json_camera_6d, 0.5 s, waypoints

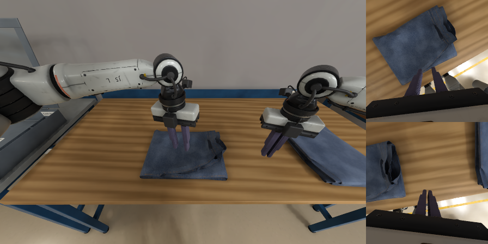R 302 109 439, 0 77 64, 94 21 -26, 6. L -6 83 436, 11 77 62, 93 14 -34, 32. Base. Head 0 40. Camera 505, 0 -77 -64
{"right": {"position": [0.302, 0.109, 0.439], "rotation": [0.334, -0.603, 0.724, 0.943, 0.211, -0.259], "gripper": 0.006}, "left": {"position": [-0.006, 0.083, 0.436], "rotation": [0.349, -0.617, 0.705, 0.931, 0.139, -0.339], "gripper": 0.032}, "base": [0.000, 0.000, 0.000], "head": [0.002, 0.700]}

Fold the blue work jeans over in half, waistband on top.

{"right": {"position": [0.204, 0.074, 0.495], "rotation": [0.795, -0.391, 0.464, 0.607, 0.511, -0.609], "gripper": 0.008}, "left": {"position": [-0.050, 0.078, 0.483], "rotation": [0.800, -0.408, 0.439, 0.597, 0.471, -0.650], "gripper": 0.032}, "base": [0.000, 0.000, 0.000], "head": [0.001, 0.700]}
